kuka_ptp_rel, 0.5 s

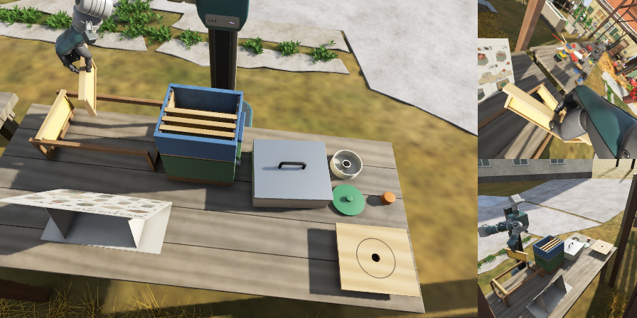R joints 129 60 -110 101 74 -111 101, 513 -362 401, 0 0 -100, 31 -95 0, 6, tips 15 32 124, 16 60 125, 7 45 63, -10 43 56, -22 41 51. Torso joints 621. Base. Camera 1139 140 1052, -50 0 -87, -9 99 5

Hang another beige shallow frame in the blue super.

PTP_REL {A1 1.55, A2 -6.51, A3 3.15, A4 6.71, A5 5.48, A6 6.30, A7 -4.70}
GRIP(0.0)
